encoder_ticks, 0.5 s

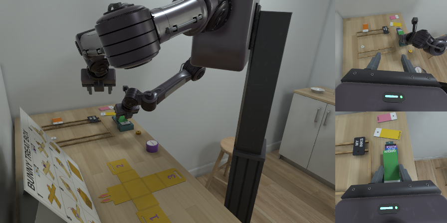R joints 26 9 -75 68 55 -75 -124, 519 -92 866, 52 -42 -74, -62 -78 0, 44. L joints 29 78 -47 125 -38 -4 -112, 451 168 1091, 41 -58 -71, -82 -58 0, 59. Torso joints 895. Base. Camera -100 901 1379, 33 -87 -38, -93 -37 5
2341,2148,1196,2818,2671,1200,636,44,2383,2939,1511,3474,1615,2005,771,59,895,0,0,2048

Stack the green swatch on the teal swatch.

2322,2131,1219,2779,2637,1241,663,32,2383,2938,1511,3474,1615,2005,770,59,895,0,0,2048
